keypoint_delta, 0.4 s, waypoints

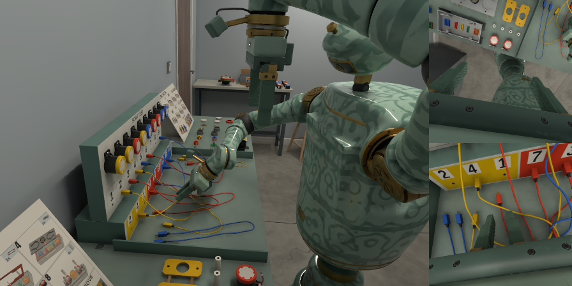R -101 542 839, -70 71 -1, -2 0 100, 21. L 83 130 491, 0 100 0, 0 0 100, 110. Base. Camera 620, 1 38 93, 100 -4 0

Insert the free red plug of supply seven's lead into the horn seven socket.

R435528496499499502500499502 L500500500 B500500500
